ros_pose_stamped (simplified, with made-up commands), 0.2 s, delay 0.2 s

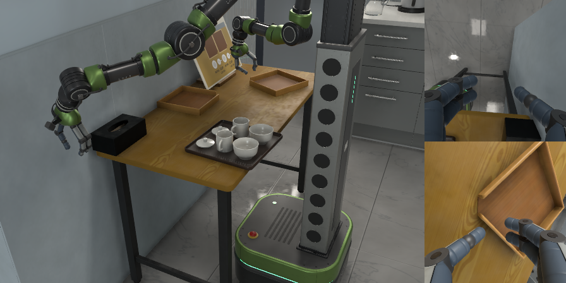R 410 -390 90, -39 -23 -89, -77 -46 45, 28, tips 0 -23 145, 12 22 146, -12 22 147. L 519 713 171, -2 -4 -100, 100 -1 -2, 52, tips 0 36 145, 12 -33 146, -12 -33 146. Base. Camera -437 1542 826, 43 -77 -48, -88 -47 -3
right_pose: {position: {x: 0.4100, y: -0.3903, z: 0.0901}, orientation: {x: 0.845, y: -0.481, z: -0.116, w: 0.202}}
right_gripper: {position: 0.0276}
right_thumb: {thumb_x: 0.0000, thumb_y: -0.0229, thumb_z: 0.1454}
right_index: {index_x: 0.0115, index_y: 0.0217, index_z: 0.1464}
right_middle: {middle_x: -0.0115, middle_y: 0.0218, middle_z: 0.1468}
left_pose: {position: {x: 0.5195, y: 0.7133, z: 0.1708}, orientation: {x: 0.711, y: 0.702, z: -0.023, w: 0.006}}
left_gripper: {position: 0.0520}
left_thumb: {thumb_x: 0.0000, thumb_y: 0.0357, thumb_z: 0.1449}
left_index: {index_x: 0.0115, index_y: -0.0334, index_z: 0.1461}
left_middle: {middle_x: -0.0115, middle_y: -0.0334, middle_z: 0.1461}
base: {forward: 0.0000, left: 0.0000, turn_left: 0.000}

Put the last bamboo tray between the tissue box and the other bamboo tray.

right_pose: {position: {x: 0.4028, y: -0.4311, z: 0.0909}, orientation: {x: 0.754, y: -0.617, z: -0.142, w: 0.173}}
right_gripper: {position: 0.0272}
right_thumb: {thumb_x: 0.0000, thumb_y: -0.0230, thumb_z: 0.1453}
right_index: {index_x: 0.0115, index_y: 0.0218, index_z: 0.1464}
right_middle: {middle_x: -0.0115, middle_y: 0.0219, middle_z: 0.1468}
left_pose: {position: {x: 0.5194, y: 0.7129, z: 0.1710}, orientation: {x: 0.711, y: 0.702, z: -0.023, w: 0.006}}
left_gripper: {position: 0.0522}
left_thumb: {thumb_x: 0.0000, thumb_y: 0.0360, thumb_z: 0.1449}
left_index: {index_x: 0.0115, index_y: -0.0335, index_z: 0.1461}
left_middle: {middle_x: -0.0115, middle_y: -0.0333, middle_z: 0.1461}
